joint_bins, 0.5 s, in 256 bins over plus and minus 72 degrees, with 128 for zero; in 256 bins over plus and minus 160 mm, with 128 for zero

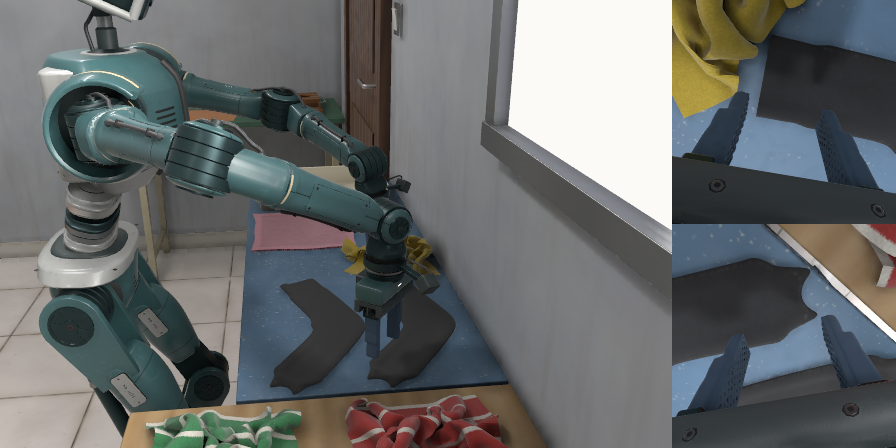R joints 98 57 -124 84 -82 63 -117, 484 -385 862, -1 0 -100, -62 -78 0, 59. L joints 79 -7 -98 53 77 -76 83, 537 -70 865, 15 4 -99, 33 -94 1, 55. Torso joints 416. Base. Camera 314 -1292 1428, 10 93 -37, 99 -11 -2

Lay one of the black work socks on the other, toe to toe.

114 120 130 114 130 118 123 67 118 120 125 109 122 137 120 66 128 128 128 128
